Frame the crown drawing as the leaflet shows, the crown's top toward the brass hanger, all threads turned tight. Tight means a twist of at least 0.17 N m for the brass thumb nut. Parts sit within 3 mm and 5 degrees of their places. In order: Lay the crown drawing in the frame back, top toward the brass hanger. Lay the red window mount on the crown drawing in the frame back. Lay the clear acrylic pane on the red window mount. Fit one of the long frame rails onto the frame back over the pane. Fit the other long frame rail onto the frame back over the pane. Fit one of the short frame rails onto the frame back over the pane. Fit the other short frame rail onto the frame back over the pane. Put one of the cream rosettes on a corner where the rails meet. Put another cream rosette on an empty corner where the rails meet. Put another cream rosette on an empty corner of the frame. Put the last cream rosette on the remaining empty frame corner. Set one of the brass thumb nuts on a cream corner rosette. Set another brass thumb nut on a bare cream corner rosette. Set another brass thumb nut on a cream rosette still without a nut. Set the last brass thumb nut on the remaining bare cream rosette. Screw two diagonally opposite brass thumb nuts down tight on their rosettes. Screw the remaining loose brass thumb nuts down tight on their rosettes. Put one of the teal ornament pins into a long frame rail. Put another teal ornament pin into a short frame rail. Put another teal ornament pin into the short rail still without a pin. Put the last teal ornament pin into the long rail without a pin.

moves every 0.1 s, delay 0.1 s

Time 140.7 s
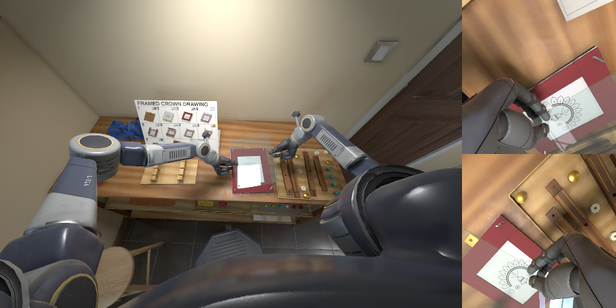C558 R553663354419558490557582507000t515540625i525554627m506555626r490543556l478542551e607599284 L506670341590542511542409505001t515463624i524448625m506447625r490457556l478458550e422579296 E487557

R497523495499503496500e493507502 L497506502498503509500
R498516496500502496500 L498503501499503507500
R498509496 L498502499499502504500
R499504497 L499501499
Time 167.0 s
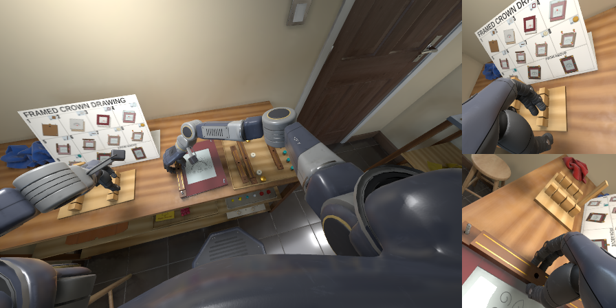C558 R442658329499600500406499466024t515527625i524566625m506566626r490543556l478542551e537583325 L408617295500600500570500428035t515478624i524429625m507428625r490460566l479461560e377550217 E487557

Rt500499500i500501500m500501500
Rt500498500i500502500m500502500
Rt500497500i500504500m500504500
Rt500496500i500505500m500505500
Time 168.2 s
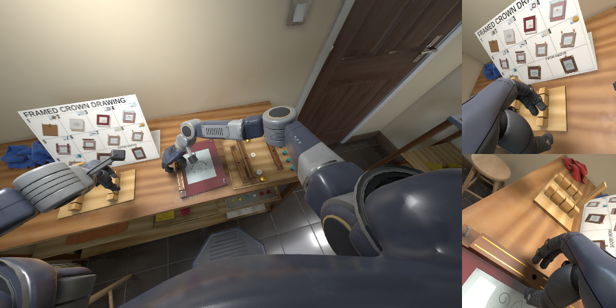C558 R441656329499600500406499466038t515520625i524573625m506573625r490541564l478540557e537582325 L408617295500600500570500428035t515478624i524429625m507428625r490460566l479461560e377550217 E487557

R503477499m500499500r500500502l500500502e502485506
R510482501
R522489503
R536491506500501500500l501499501
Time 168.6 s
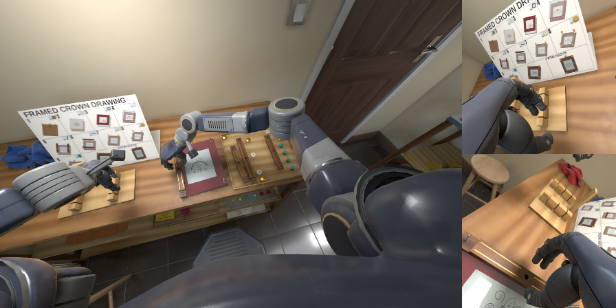C558 R444648330499600500406499466037t515521624i524573625m506573625r490541566l478540559e541576328 L408617295500600500570500428035t515478624i524429625m507428625r490460566l479461560e377550217 E487557

R546490509e542493503
R552491510500501499500e545493500
R554494510500501499500e546495496
R554497510500501500500e548499491
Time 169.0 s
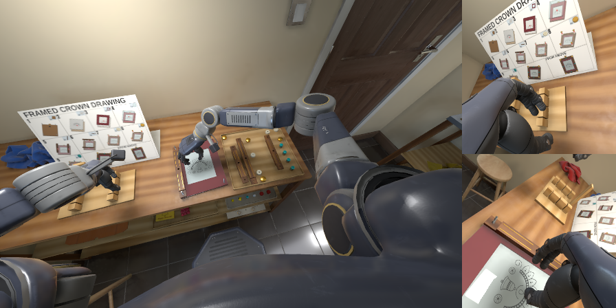C558 R464644334499600500405499468037t515521624i524573625m506573625r490541566l479539560e558574329 L408617295500600500569500428035t515478624i524429625m507428625r490460566l479461560e376550217 E487557

R554499511499501500500e545501488
R555500510499501499500e543501485
R555500510500502499500e541502482
R554501511e537501481
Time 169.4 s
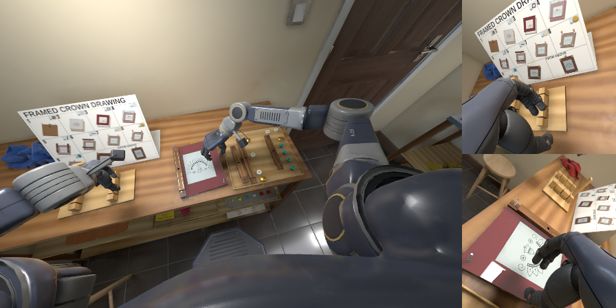C558 R488644340499600500405499470037t515521624i524573625m506573625r490541566l479539560e579574324 L408617295500600500570500428035t515478624i524429625m507428625r490460566l479461560e376550216 E487557

R554502511500501500500e534500480
R551503510
R547504509500501499500
R538506507
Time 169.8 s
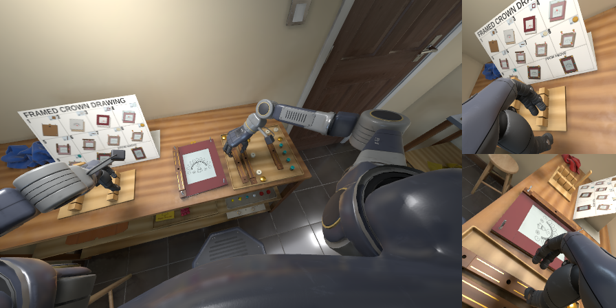C558 R510645345499600500404499471037t515521624i524573625m506573625r490541566l479539560e595574315 L408617295500600500570500428035t515478624i524429625m507428625r490460566l479461560e376550217 E487557

R529508505e510504490
R516510503e504501496
R506509501e500503499
R501506500e498502501
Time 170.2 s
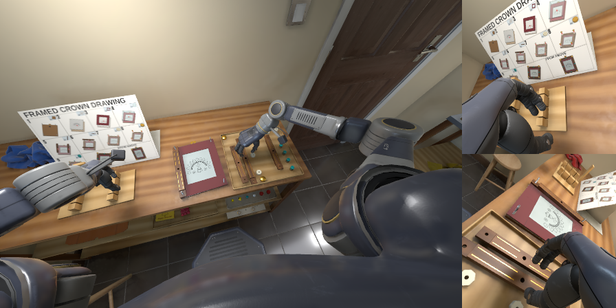C558 R520649347500600500404500472037t515521624i524573625m506573625r490541566l479539560e600576310 L408617295500600500570500428035t515478624i524429625m507428625r490460566l479461560e376550217 E487557

Re499501500
hold
R500499499500501500500
hold
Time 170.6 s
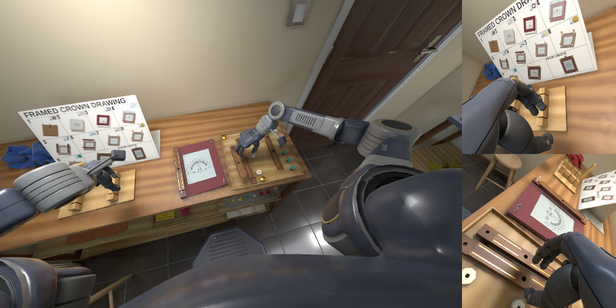C558 R520650348500600500404500472037t515521624i524573625m506573625r490541566l479539560e600577310 L408617295500600500570500428035t515478624i524429625m507428625r490460566l479461560e376550217 E487557

hold
R500506499
R500513499
R500516499
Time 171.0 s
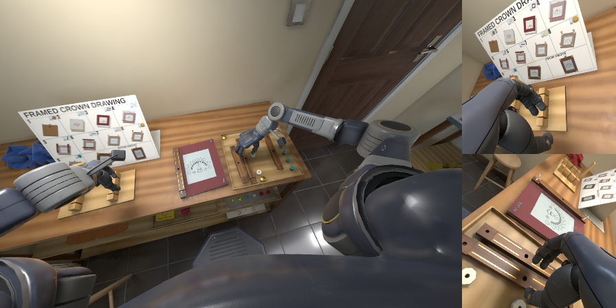C558 R520652348500600500404500473037t515521624i524573625m506573625r490541566l479539560e600578310 L408617295500600500570500428035t515478624i524429625m507428625r490460566l479461560e376550217 E487557

R500516499500500501500
R500516499
R500514499e495506502
R500511499
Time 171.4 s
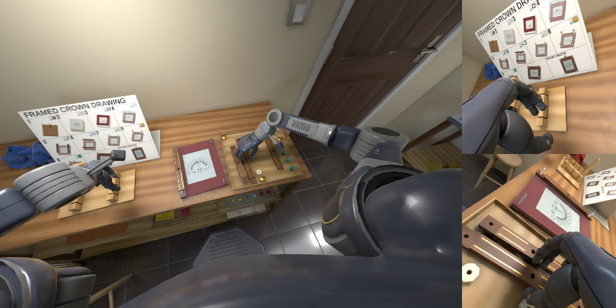C558 R520659347499600500404499473037t515521624i524573625m506573625r490541566l479539560e598583309 L408617295500600500570500428035t515478624i524429625m507428625r490460566l479461560e376550217 E487557

R500507500
R500505499m500503501
Rt500505500i500496500m500503501
hold
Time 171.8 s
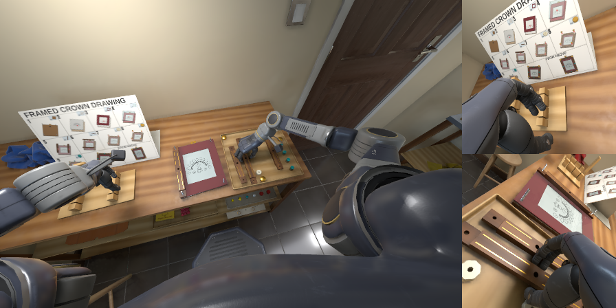C558 R520662348499600500404499473035t515521624i524572625m506570624r490541566l479539560e597584309 L408617295500600500570500428035t515478624i524429625m507428625r490460566l479461560e376550217 E487557

Rt500505500i500496500
Rt500505500i500496500
Rt500504500i500496500
Rt500504500i500498500
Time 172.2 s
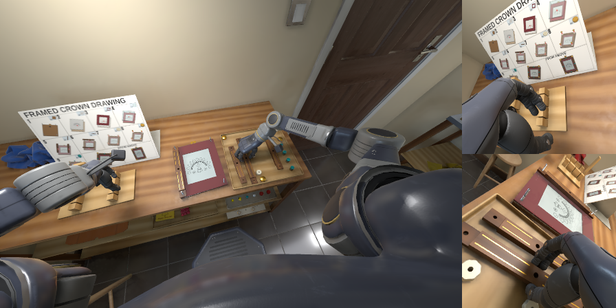C558 R520662348499600500404499473027t515527624i524568625m506570624r490541566l479539560e597584309 L408617295500600500570500428035t515478624i524429625m507428625r490460566l479461560e376550217 E487557

Rt500503499m500500501r500500499
Rt500507498i499497499m500498500r500500498l500501498
Rt501511497i499494498m500496499r500500497l500500497
Rr500500497l501500497
Ri499493498m500496499r500500497l501500497
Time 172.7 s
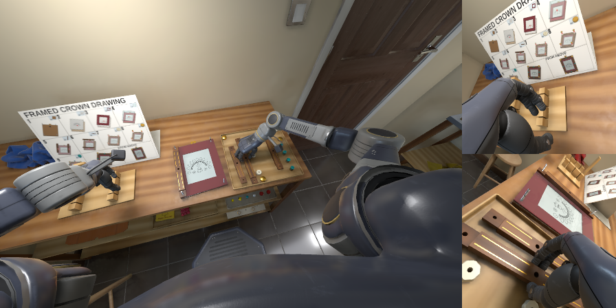C558 R520662348498600500404499473024t515529624i524568625m506569624r490541564l479539558e597584309 L408617295500600500570500428035t515478624i524429625m507428625r490460566l479461560e376550217 E487557

Rr500500497
Rm500497500r500500497l500500498
Rr500500497l500500498
hold
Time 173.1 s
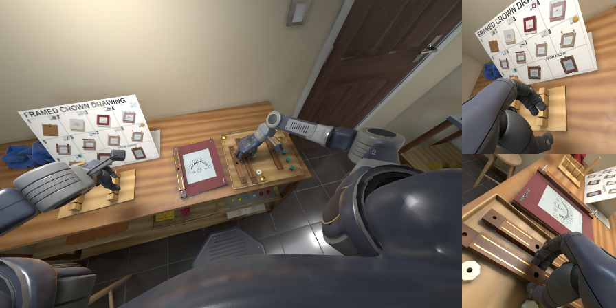C558 R520662348498600500404498473024t515529624i524567625m506569624r490540561l479539555e597584309 L408617295500600500570500428035t515478624i524429625m507428625r490460566l479461560e376550217 E487557

R501497499r500501497l500501498
R501488499
R499478499
R497472499r499501498l500501498 L500499499
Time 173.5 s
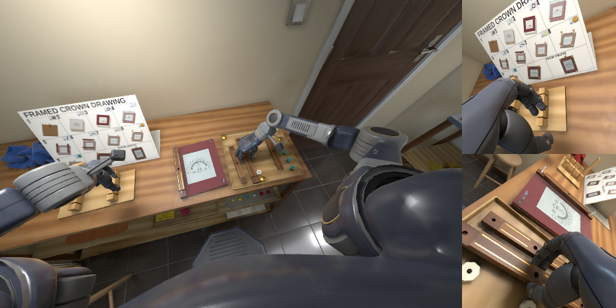C558 R520658348499600500404499473024t515529624i524567625m506569625r491541558l479540553e598583309 L408617295500600500570500428035t515478624i524429625m507428625r490460566l479461560e376550217 E487557

R489472498e499483508
R476475497500499500500e490484515
R463482497500498500500e480490520
R455491497500497500500e472496522
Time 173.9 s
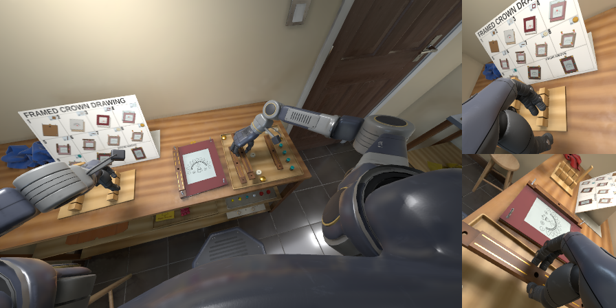C558 R512647347499600500404499472024t515529624i524567625m506568625r490542556l478541551e597576313 L408616295500600500570500428035t515478624i524429625m507428625r490460566l479461560e376550217 E487557

R454497497
R458499497500498500500
R465500497
R471500497501499500500e475499512
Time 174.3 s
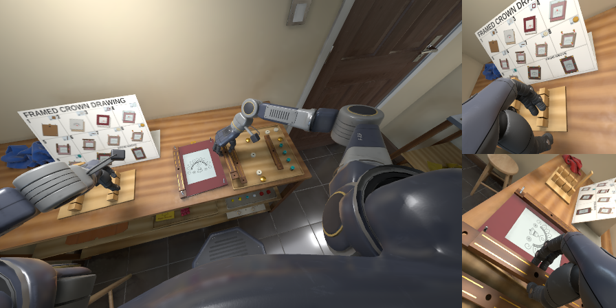C558 R494646346500600500405500468024t515529624i524567625m506568625r490542556l478541551e585576321 L408617295500600500570500428035t515478624i524429625m507428625r490460566l479461560e377550217 E487557

R479500497501499500500e481498509
R487500498e486500506
R493499499
hold
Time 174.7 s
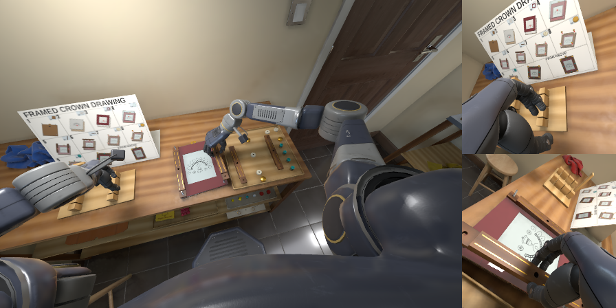C558 R486646345500600500406500467024t515529624i524567625m506568625r490542556l478541551e576575325 L408617295500600500570500428035t515478624i524429625m507428625r490460566l479461560e377550217 E487557

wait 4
R501500499
hold
hold
hold
R501502499501501502500
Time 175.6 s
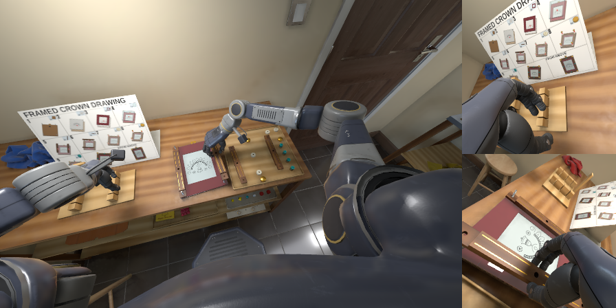C558 R485646345500600500406500467024t515529624i524567625m506568625r490542556l478541551e576576325 L408617295500600500570500428035t515478624i524429625m507428625r490460566l479461560e376550217 E487557

R501504499502502503500
R501506499502502502500
R501507499
R501508499t503510498m500496499r500501499l500501500
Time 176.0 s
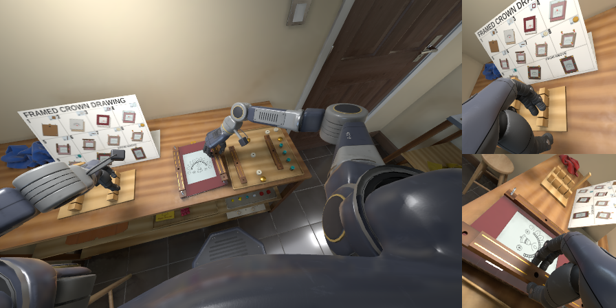C558 R485648345497600502405498469024t515529624i524567625m506568625r490542556l478541551e577577323 L408617295500600500570500428035t515478624i524429625m507428625r490460566l479461560e376550217 E487557

R501507500
R501509499
R501511499
R502512499
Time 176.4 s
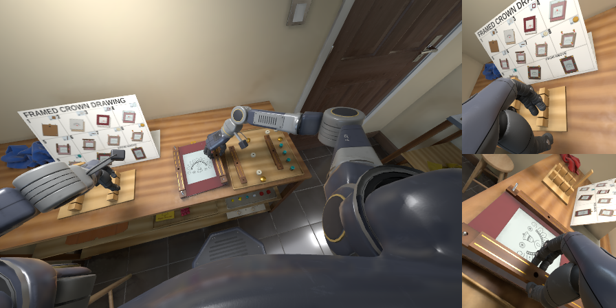C558 R485652345497600502405498470024t516529624i524567625m506568624r490543556l478542551e577580323 L408617295500600500570500428035t515478624i524429625m507428625r490460566l479461560e376550217 E487557

R502511500
R502511500e498504499
R501509500500500500500e497503500
R502506500t500510497e498502500
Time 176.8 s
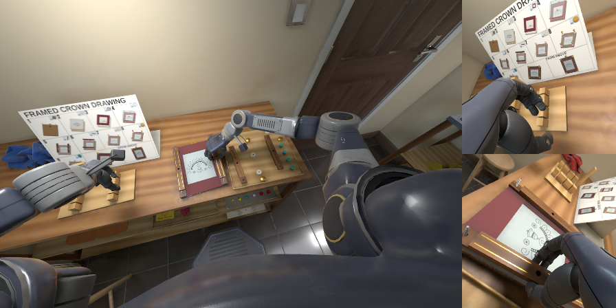C558 R485656345497600503405498470024t517529624i524567625m506568624r490543556l478542551e576583323 L408617296500600500570500428035t515478624i524429625m507428625r490460566l479461560e376550217 E487557

hold
R501499499t499505499i500495500
hold
Rt499502500
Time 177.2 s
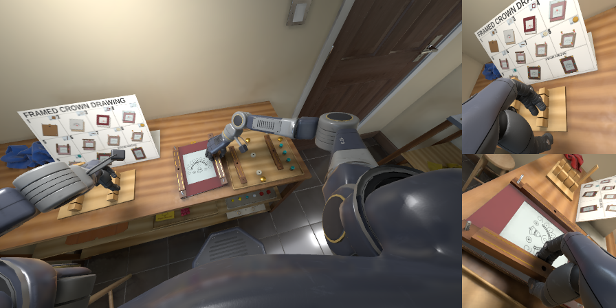C558 R485658345497600502405498470013t517536622i523564624m506565624r490543556l478542551e576583322 L408617295500600500569500428035t515478624i524429625m507428625r490460566l479461560e376550216 E487557

Rt499503499i500495499m500498500
R501496499t499504499i499494499
R501491499m500498500
R501486499t500504499m500498500
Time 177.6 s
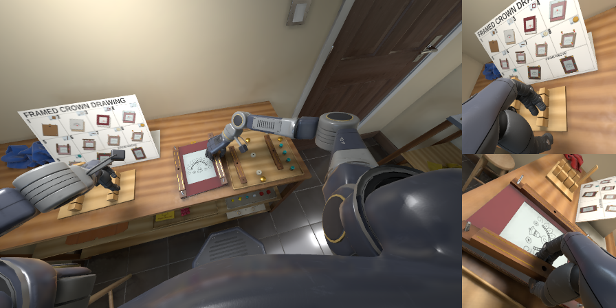C558 R485658345497600502405498470011t515537623i524562625m506563624r490543556l478542551e576583322 L408617295500600500570500428035t515478624i524429625m507428625r490460566l479461560e376550217 E487557

R501483499
R500483500t500505499i500495498
R500482500m500499500
R500484499i500494498
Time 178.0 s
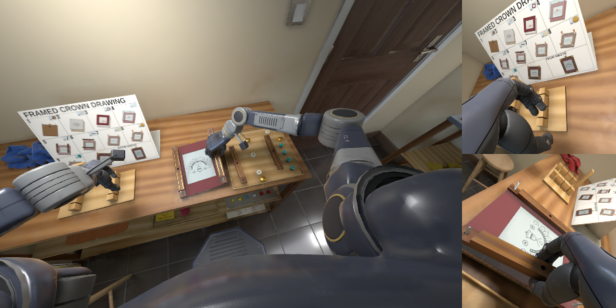C558 R485652345497600503405498470009t516537623i523561625m506561624r490543556l478542551e578580323 L408617295500600500570500428035t515478624i524429625m507428625r490460566l479461560e376550216 E487557

R501486499e500491503
R501490499
hold
hold
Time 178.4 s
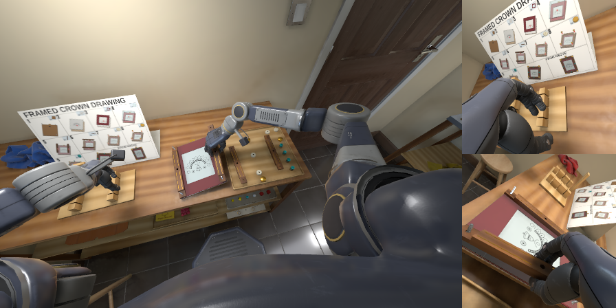C558 R485647345497600503405498470008t516538623i524561625m506561624r490543556l478542551e578576323 L408617295500600500570500428035t515478624i524429625m507428625r490460566l479461560e376550216 E487557

hold
R500498499498500500500
R498497500496500500500
R498497501495501500500
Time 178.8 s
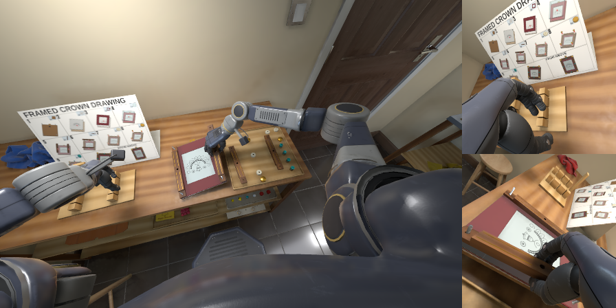C558 R485647345497600501405498470008t516538623i524561625m506561624r490543556l478542551e578576323 L408617295500600500570500428035t515478624i524429625m507428625r490460566l479461560e376550216 E487557

R498498501495501500500
R498498500495501500500
hold
hold
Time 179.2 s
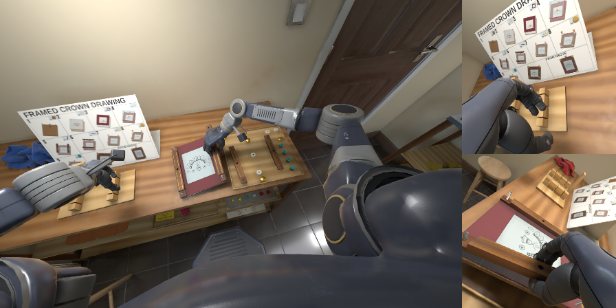C558 R484646345497600494404496471009t515536623i524561625m506561624r490543556l478542551e576578324 L408617295500600500570500428035t515478624i524429625m507428625r490460566l479461560e376550216 E487557

R500498500
hold
R501498500499500500500
hold
hold
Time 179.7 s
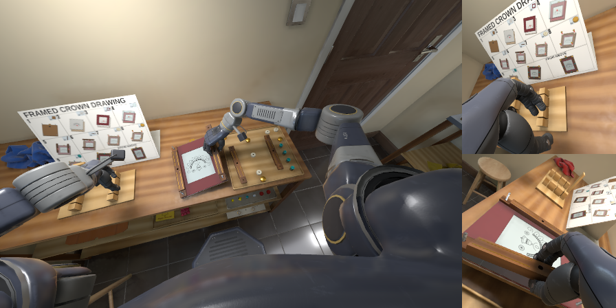C558 R484646346497600494404495471010t515536623i524561625m506561624r490543556l478542551e575578324 L408617295500600500570500428035t515478624i524429625m507428625r490460566l479461560e376550217 E487557

R500498500497500500500
R500497502494499500500
R500497503490498499500
R500498504488498499500
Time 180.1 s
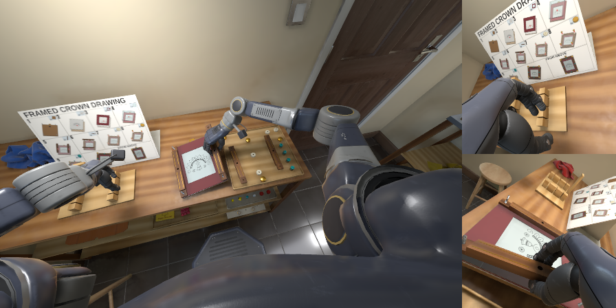C558 R484646346497599490405494471010t515536623i524561625m506561624r490543556l478542551e574579324 L408617295500600500570500428035t515478624i524429625m507428625r490460566l479461560e376550217 E487557

R500499503488498500500
R500498502490499500500t502509498m500499500
R500497501493499499500
R501497500495499499500
